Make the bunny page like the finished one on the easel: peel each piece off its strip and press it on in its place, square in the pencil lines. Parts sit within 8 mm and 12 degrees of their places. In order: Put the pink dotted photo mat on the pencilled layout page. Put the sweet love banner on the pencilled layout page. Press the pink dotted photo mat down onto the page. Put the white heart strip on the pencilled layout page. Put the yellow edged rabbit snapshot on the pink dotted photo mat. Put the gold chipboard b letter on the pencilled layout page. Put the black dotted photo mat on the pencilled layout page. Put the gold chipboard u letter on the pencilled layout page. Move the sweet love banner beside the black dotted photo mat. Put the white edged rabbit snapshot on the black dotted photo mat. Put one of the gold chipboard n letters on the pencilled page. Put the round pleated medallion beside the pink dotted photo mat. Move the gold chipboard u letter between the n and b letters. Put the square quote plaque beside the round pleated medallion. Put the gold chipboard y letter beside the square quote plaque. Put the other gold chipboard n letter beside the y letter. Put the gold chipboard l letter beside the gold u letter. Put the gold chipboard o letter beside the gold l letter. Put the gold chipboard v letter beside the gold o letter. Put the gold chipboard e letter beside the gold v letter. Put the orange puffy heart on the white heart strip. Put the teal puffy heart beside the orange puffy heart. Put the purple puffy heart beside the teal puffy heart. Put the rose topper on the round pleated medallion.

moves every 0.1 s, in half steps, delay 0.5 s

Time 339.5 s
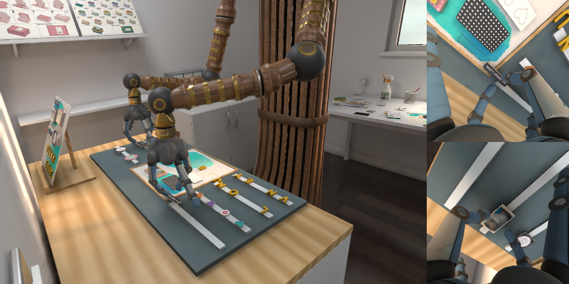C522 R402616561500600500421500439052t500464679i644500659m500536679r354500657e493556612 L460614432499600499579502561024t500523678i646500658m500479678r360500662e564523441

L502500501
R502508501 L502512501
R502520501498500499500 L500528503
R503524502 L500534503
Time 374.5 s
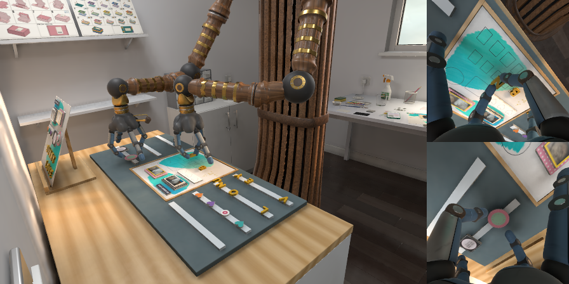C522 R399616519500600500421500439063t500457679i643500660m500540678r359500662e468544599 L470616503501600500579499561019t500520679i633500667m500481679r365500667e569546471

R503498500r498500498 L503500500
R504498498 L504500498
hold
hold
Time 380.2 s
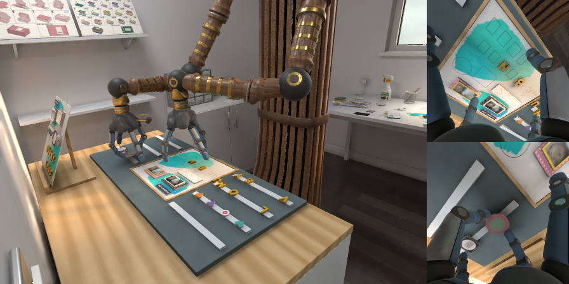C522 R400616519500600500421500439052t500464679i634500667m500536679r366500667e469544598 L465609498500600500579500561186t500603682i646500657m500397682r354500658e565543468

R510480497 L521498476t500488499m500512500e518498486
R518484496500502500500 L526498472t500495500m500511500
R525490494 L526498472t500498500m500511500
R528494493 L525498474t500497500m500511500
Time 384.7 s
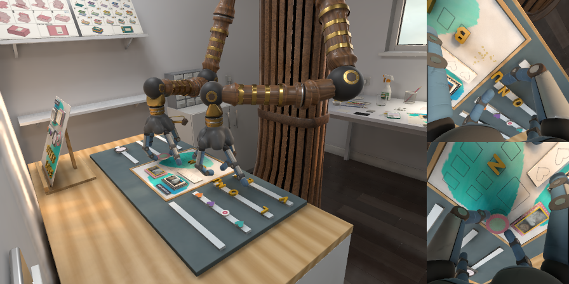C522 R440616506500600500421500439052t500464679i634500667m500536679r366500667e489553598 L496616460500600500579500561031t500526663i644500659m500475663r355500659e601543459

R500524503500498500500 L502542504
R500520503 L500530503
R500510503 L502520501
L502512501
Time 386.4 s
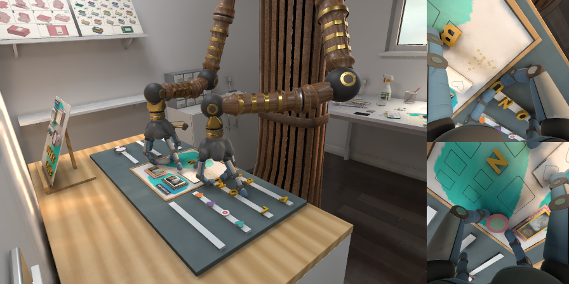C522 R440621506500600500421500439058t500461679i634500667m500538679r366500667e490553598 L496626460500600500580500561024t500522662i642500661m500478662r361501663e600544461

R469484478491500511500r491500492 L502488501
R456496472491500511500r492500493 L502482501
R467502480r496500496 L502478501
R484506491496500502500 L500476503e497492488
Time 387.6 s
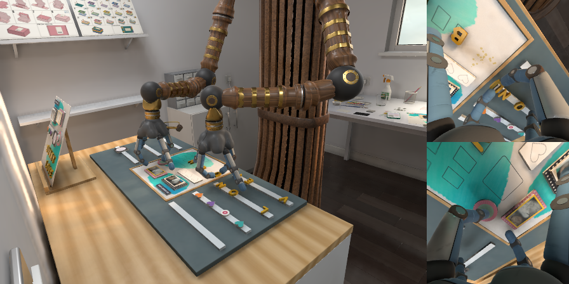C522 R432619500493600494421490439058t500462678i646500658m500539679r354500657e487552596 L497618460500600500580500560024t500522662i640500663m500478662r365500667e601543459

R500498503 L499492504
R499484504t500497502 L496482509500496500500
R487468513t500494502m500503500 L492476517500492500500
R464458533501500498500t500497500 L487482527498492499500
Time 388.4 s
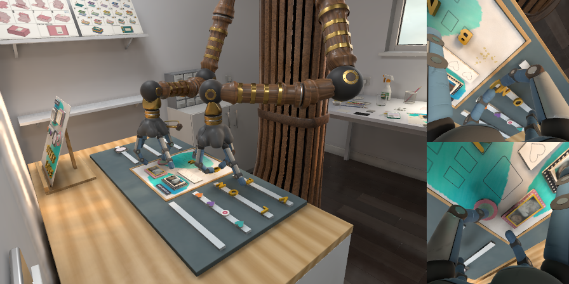C522 R430616501492600494421490439062t500458680i646500658m500540679r354500657e487552597 L495613461500600501578500563024t500522662i640500663m500478662r365500667e600543459

R431498560505500496500e458482508 L480498535500494500500
R431498561505500496500 L483498535
R431496560504502495500 L483498535
R434498560 L483498535
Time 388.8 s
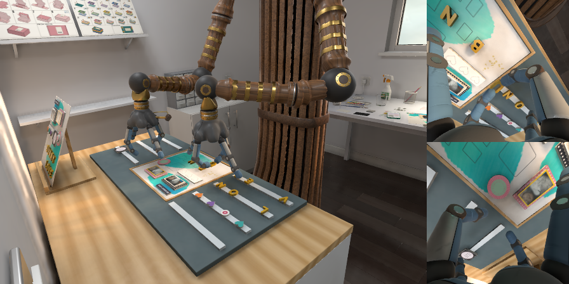C522 R417611513496600496421495439066t500457679i646500658m500542679r354500657e480550600 L491612469500600500574500567024t500522662i640500663m500478662r365500667e596545463

R433500562 L483500535
R434504560 L482500534
R435506559 L482500534
R443514552 L482500534e474500505
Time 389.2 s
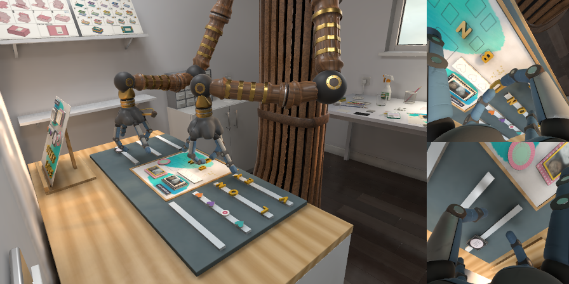C522 R402611526500600500421500439066t500457679i646500658m500542679r354500657e473547603 L487612476500600500573500569024t500522662i640500663m500478662r365500667e591547466

R456518542 L483502532e474500505
R477518523 L484504533e474500508
R494514508 L484506533
L484508533
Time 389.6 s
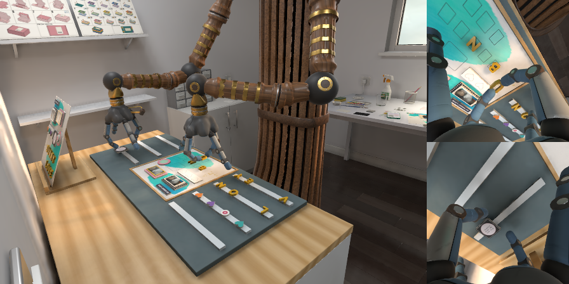C522 R385612540501600500421501439066t500457679i646500658m500542679r354500657e467544606 L482612484500600500572500569024t500522662i640500663m500478662r365500667e586548469

L488510529
R503498500 L493512520
L497512510
L499506504
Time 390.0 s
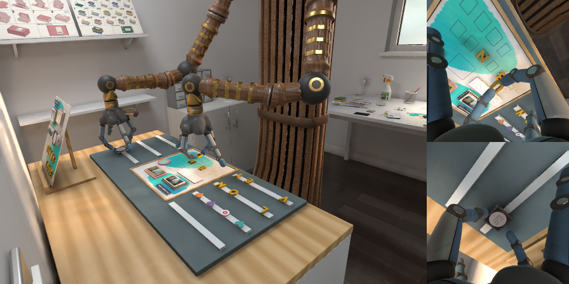C522 R380616545501600500421501439066t500457679i646500658m500542679r354500657e464542607 L478613491500600500573500569024t500522662i640500663m500478662r365500667e580548471

hold
hold
hold
hold
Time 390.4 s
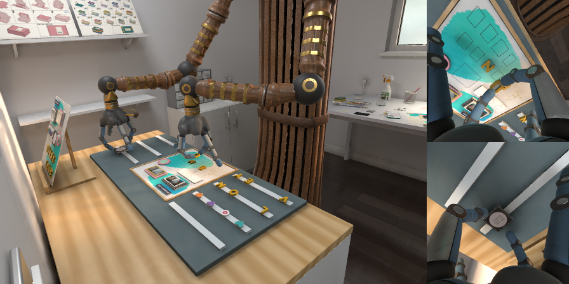C522 R380616545501600500421500439066t500457679i646500658m500542679r354500657e464542607 L476616495500600500573500569024t500522662i640500663m500478662r365500667e578549473

L504498498
R504496498 L505498496
hold
R506498499 L503500500
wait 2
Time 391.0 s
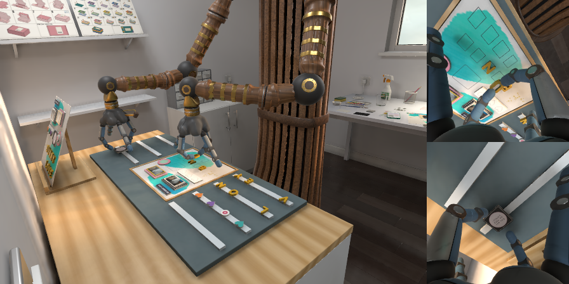C522 R380616545500600500421500439066t500457679i646500658m500542679r354500657e464542607 L475616495500600500573500569024t500522662i640500663m500478662r365500667e578549473

R503510500 L503520500500512500500
R504520501 L503538500500522500500
R503522500 L504538501500518500500
R503516500 L504526501e495498494
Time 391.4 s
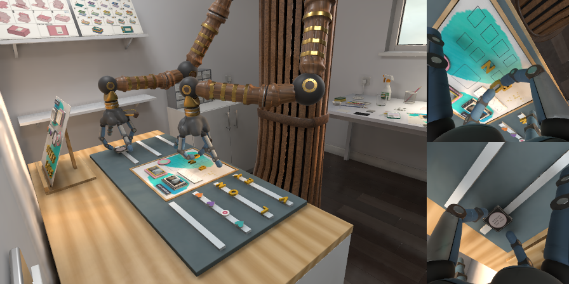C522 R380616544500600500421500439066t500457679i646500658m500542679r354500657e464543607 L475616495500600500573500569024t500522662i640500663m500478662r365500667e578549473

R502508501 L503516502
L503508500
L503502500
R504498501
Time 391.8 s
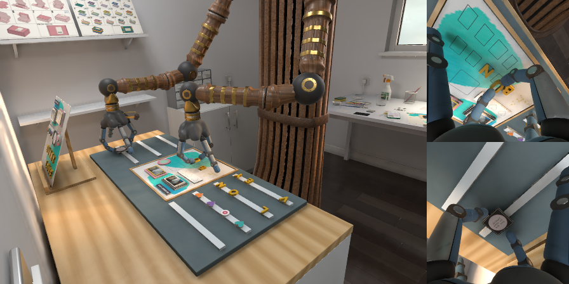C522 R380620544501600500421500439066t500457679i646500658m500542679r354500657e464543607 L476622495500600500580500560024t500522662i640500663m500478662r365500667e577548472

Rt500503500m500497500 Lr498500498
Rt500505500m500494500 Lm500501500r499500499
Rt500505500 Lt500501500m500499500r499500500
Rt500505500m500494500 Lt500502500m500498500
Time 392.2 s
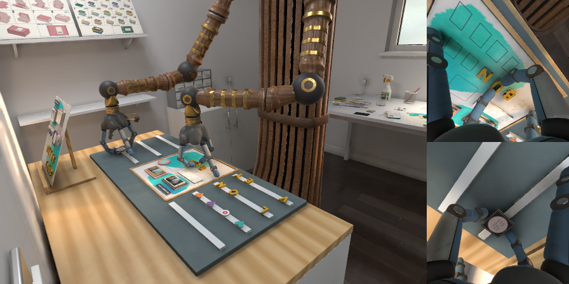C522 R380621545500600500421500439066t500457679i646500658m500542679r354500657e464543607 L476625495500600500580500560024t500522662i640500663m500478662r365500667e577548472

Rt500505500m500499500
Rt500502499i499500501m500495498r503500503 Lm500499500r501500501
Ri497500503r506500505 L503498500r499500500
R503492500i496500504r507500506 L503486500499500504500
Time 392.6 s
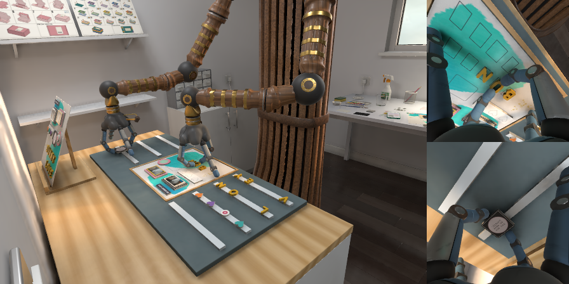C522 R380621545500600500421500439056t500462679i646500658m500538679r354500657e464543607 L476625495500600499580500560025t500522662i640500663m500478663r365500667e577548472

R503486500i496500504r507500506 L501476498497500508500
R503480500r506500505 L495480494493500510500i503500498r495500496
R503480500 L489494489490500513500i504500496r493500495
R502480501i499500501m500497499r502500501e489492504 L491504488493500510500i504500496r490500492
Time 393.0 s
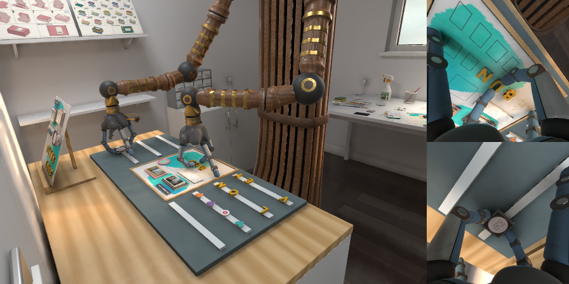C522 R380621545500600500421500439055t500463679i644500659m500538679r358500661e464543607 L476625495500600499580500560027t500524662i640500663m500476662r365500667e577548472

R502482501i498500502 L496508495i505500496r494500495
Ri498500501r501500500 L500512497i505500496r495500495
R503496500 L503512500r497500497
L503508500i504500497
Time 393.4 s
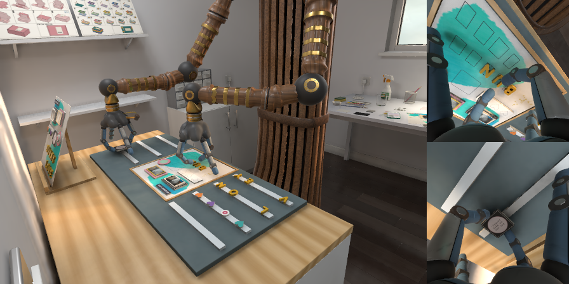C522 R381618545500600500421500439055t500462679i640500663m500537679r364500666e464543607 L474622493493600495580509560027t500524662i641500662m500476662r363500665e580549472

Ri496500502r500500501 Lt500502502
hold
Lt500502503
Rt500503499r498500498 L503504500t500503503
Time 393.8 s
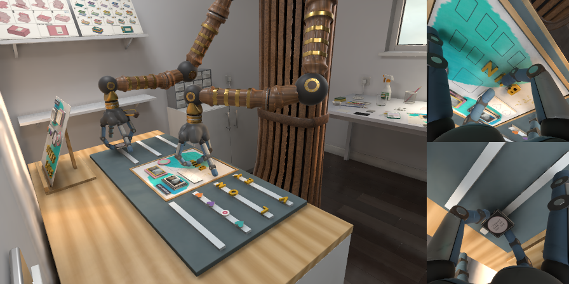C522 R381616545500600500421500439055t500462679i638500664m500537679r366500666e464543608 L473624493492599494580510560026t500523661i644500659m500476662r356500659e580549472

Rr496500497 Lt500503504
L503494500
Rr501500500 L503478500
Rr500500499 L503464500504500495500t500503503e484490485
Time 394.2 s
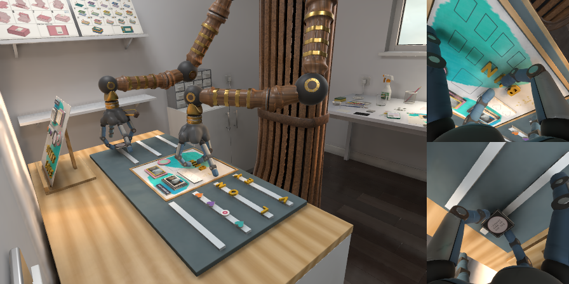C522 R381616545500600500421500439055t500462679i634500666m500537679r365500667e464542608 L473624493492599494580510560026t500523661i645500659m500476662r355500658e580549472

L501454498510500487500t500500499
Rr502500502 L501450498511500486500t500499498
L500450500t500498498
L502460501502500497500
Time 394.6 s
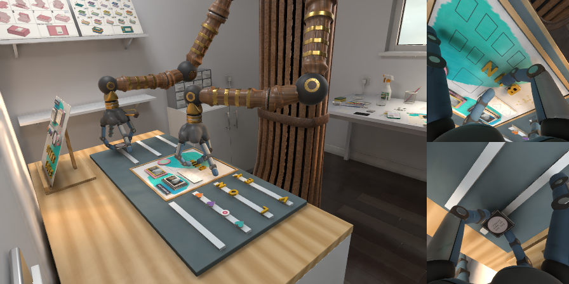C522 R380616544500600500421500439054t500463679i634500666m500537679r362500664e464543608 L473622493492599494580510560029t500525664i645500659m500476662r355500658e580549472

Rr501500500
Rr498500498
Rr499500499
Rr501500501
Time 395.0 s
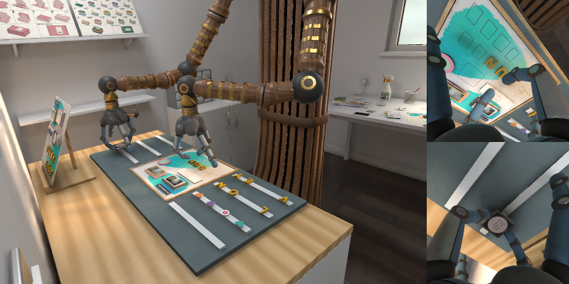C522 R380616544500600500421500439054t500463679i634500666m500537679r363500665e464542608 L473612493499600500580501560028t500525663i645500659m500476662r355500658e575546469

L503498500t500504503m500496503
Lt500522513m500479513
Lt500546519m500449520
Lt500567514m500429514
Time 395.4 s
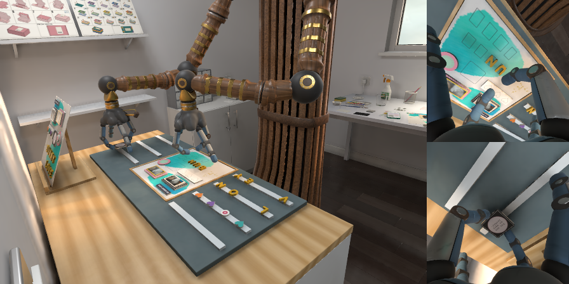C522 R381616545500600500421500439054t500463679i634500666m500537679r364500666e464543608 L473610493500600500580500560028t500524663i645500659m500476662r355500658e574546468

Lt500561503m500436503
Lt500539496m500460496
Lt500517496
hold
hold
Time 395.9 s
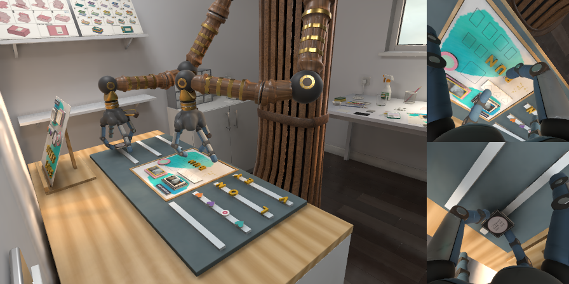C522 R380616545500600500421500439054t500463679i634500666m500537679r366500667e464543608 L473610493500600500580500560120t500570683i645500659m500430683r355500658e574546468

R508484496 L516498489t500488500m500505500
R516472492 L529498482t500485500m500510500
R531472483 L537500478m500511499
R543482473 L536500480500498500500t500494499m500510499e530502493
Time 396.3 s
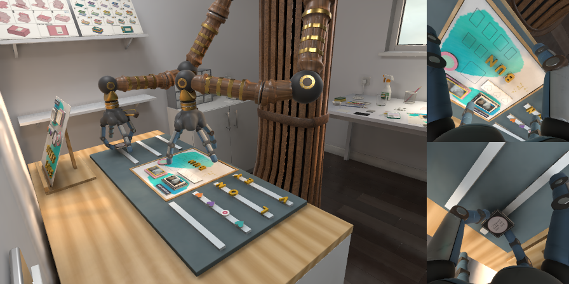C522 R380616545500600500421500439054t500463679i634500666m500537679r366500667e464543608 L473610493500600500580500560195t500609679i645500659m500391680r355500658e574546468

R550490468 L534500478t500496500m500510500e527500491
R548494466502500501500 L534498478t500496500m500512500e527500491
R550496468 L534498478t500495500m500512500e529500492
R550498468 L533500480t500493500m500511500e528498493
